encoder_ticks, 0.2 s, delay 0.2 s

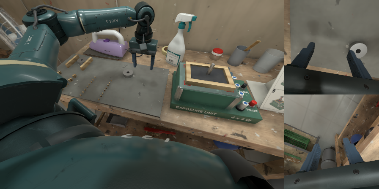R joints 104 92 -83 131 -77 106 -109, 289 -366 163, 1 -1 -100, 49 87 -1, 50. L joints 95 60 -92 100 -87 92 -119, 465 309 100, 0 0 -100, -36 93 0, 72. Torso joints 386. Base. Head 36 50. Camera 92 45 429, 52 38 -77, 59 -81 0
3227,3092,1105,3544,1171,3252,803,50,3128,2727,1006,3183,1057,3098,699,72,386,0,0,2048,2457,2618

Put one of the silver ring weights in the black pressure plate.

3227,3092,1105,3543,1171,3252,803,50,3078,2839,995,3176,1021,3053,573,72,386,0,0,2048,2455,2617
